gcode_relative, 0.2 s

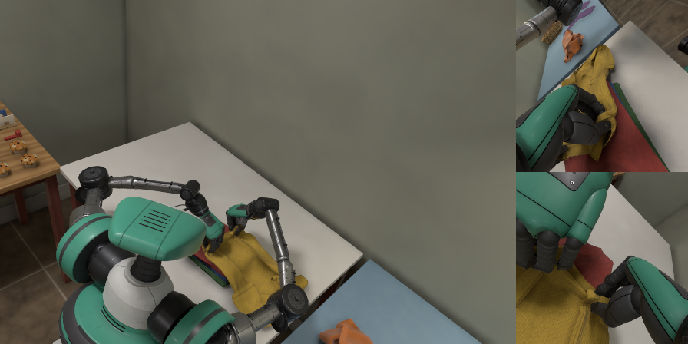R 554 56 86, -1 0 -100, 1 100 0, 3, tips 15 29 124, 21 46 124, 4 47 125, -13 48 121, -28 49 109. L 429 64 88, 9 0 -100, 0 100 0, 0, tips 18 -45 123, 20 -62 124, 5 -53 128, -13 -51 122, -27 -53 110. Base. Camera -341 -497 1197, 69 39 -61, 60 -78 18

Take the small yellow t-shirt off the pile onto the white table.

T1 G91 G1 X-0.6 Y-0.5 Z5.5 A0.0 B0.0 C0.0 S0.0
T2 G91 G1 X0.5 Y-1.4 Z7.3
